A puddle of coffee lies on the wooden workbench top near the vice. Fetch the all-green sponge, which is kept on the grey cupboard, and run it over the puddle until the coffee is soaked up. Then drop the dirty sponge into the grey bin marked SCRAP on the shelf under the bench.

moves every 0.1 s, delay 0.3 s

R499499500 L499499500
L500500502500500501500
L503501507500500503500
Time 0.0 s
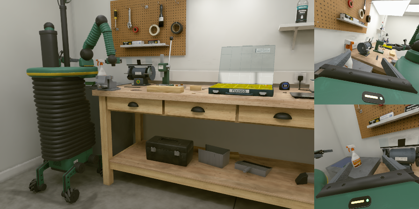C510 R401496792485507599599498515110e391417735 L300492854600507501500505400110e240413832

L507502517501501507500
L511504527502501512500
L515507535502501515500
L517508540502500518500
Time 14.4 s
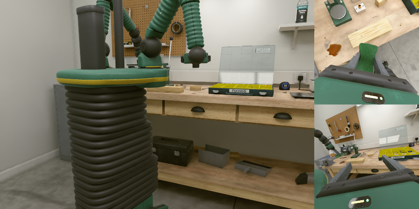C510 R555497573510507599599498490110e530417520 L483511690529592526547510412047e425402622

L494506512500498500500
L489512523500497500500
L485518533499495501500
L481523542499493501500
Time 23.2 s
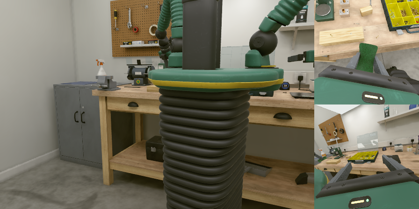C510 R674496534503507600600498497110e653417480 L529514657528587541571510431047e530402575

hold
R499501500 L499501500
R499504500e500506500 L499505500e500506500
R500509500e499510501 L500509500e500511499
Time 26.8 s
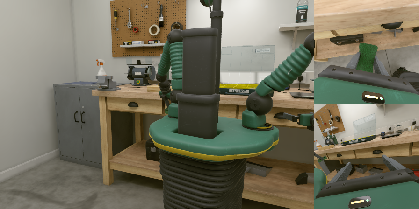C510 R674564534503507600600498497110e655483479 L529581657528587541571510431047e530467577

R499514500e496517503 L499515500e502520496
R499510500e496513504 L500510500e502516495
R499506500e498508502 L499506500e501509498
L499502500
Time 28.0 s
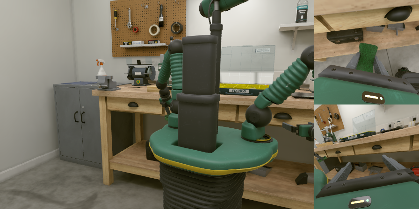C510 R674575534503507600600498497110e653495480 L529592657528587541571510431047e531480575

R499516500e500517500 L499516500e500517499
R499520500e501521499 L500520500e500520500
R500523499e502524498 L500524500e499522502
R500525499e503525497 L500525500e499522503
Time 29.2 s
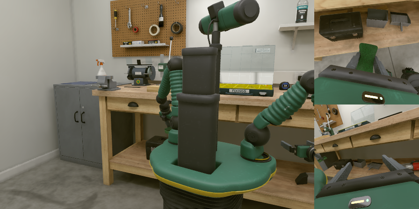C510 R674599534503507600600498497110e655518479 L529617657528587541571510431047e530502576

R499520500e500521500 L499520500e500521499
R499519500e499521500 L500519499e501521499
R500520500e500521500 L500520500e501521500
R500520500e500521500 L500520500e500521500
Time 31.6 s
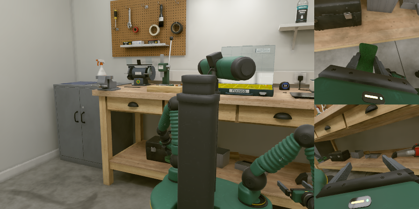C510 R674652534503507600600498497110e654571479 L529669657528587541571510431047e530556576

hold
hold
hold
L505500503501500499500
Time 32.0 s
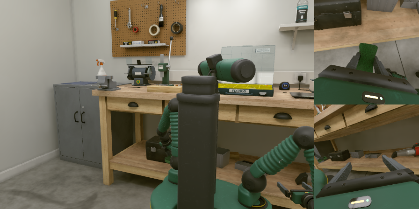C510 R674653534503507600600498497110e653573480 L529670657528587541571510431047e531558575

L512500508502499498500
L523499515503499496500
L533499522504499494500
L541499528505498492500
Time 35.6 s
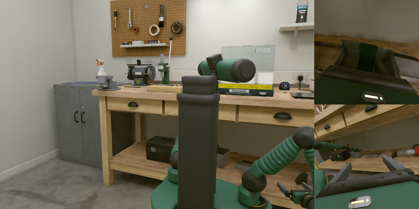C510 R674653534503507600600498497110e653573479 L624687748554550568579500438047e546627641

hold
hold
L500498500500500500527
hold
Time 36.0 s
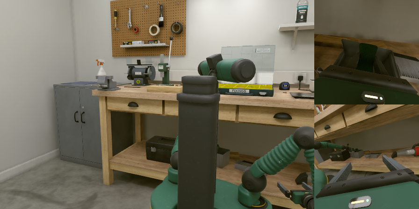C510 R674653534503507600600498497110e653573479 L624687748553550568579500438047e546626641

hold
hold
L498497497
L496494492
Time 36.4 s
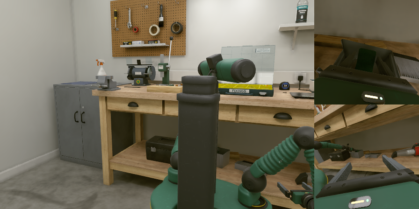C510 R674653534503507600600498497110e653573479 L625687748553550568579500438074e546627641

L493490485
L485485479
L477480476500500500508
L472478469
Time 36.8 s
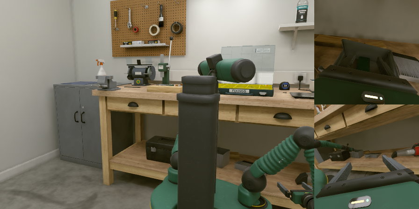C510 R674653534503507600600498497110e653573479 L624686746554549568579500438074e546622640

L469478462498500501521
L467479458
L468482457498500502511
L470485460497500502500
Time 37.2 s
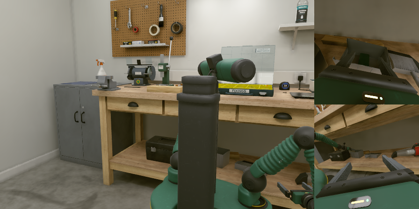C510 R674653534503507600600498497110e653573479 L614678734554549569579500438089e551600632

L475487466497500502503
L483491476
L491495485499501501500
L496498492
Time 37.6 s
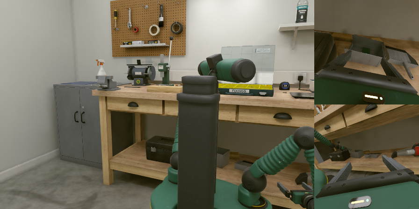C510 R674653534503507600600498497110e653573479 L600671718552552568580500439110e547582620

hold
hold
hold
hold
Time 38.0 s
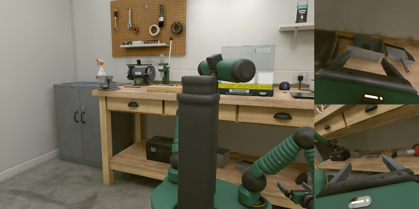C510 R674653534503507600600498497110e653573479 L597669712552553567579500439110e544577615

hold
hold
hold
hold
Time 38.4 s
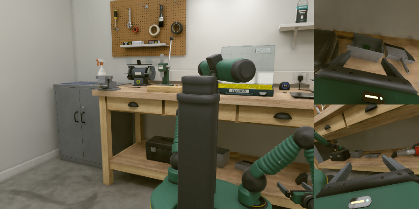C510 R674653534503507600600498497110e653573479 L597669712552554567579500439110e544577615

hold
hold
hold
hold
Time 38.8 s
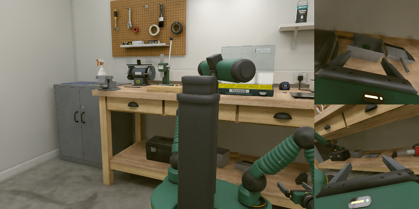C510 R674653534503507600600498497110e653573479 L597669712552554567579500439110e544577615

hold
hold
hold
hold
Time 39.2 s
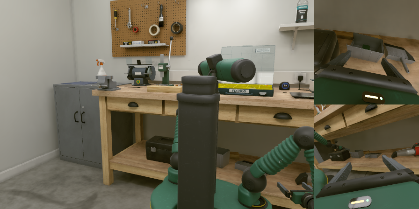C510 R674653534503507600600498497110e653573479 L597669712552554567579500439110e544577615

hold
hold
hold
hold
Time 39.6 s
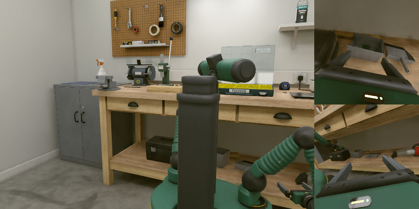C510 R674653534503507600600498497110e653573479 L597669712552554567579500439110e544577615

done
